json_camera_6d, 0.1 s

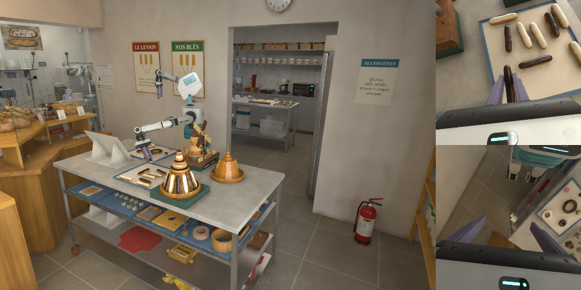R -632 -526 2895, -1 95 32, -2 32 -95, 128. L -566 119 2184, 38 92 -2, -63 24 -74, 24. Base. Camera 891, 1 -95 -32
{"right": {"position": [-0.632, -0.526, 2.895], "rotation": [1.000, 0.013, -0.016, -0.019, 0.317, -0.948], "gripper": 0.128}, "left": {"position": [-0.566, 0.119, 2.184], "rotation": [0.675, -0.296, -0.676, -0.632, 0.243, -0.736], "gripper": 0.024}, "base": [0.000, 0.000, 0.000]}

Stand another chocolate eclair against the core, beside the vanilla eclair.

{"right": {"position": [-0.632, -0.526, 2.895], "rotation": [1.000, 0.013, -0.016, -0.019, 0.317, -0.948], "gripper": 0.128}, "left": {"position": [-0.581, 0.078, 2.224], "rotation": [0.589, -0.271, -0.761, -0.734, 0.214, -0.644], "gripper": 0.021}, "base": [0.000, 0.000, 0.000]}
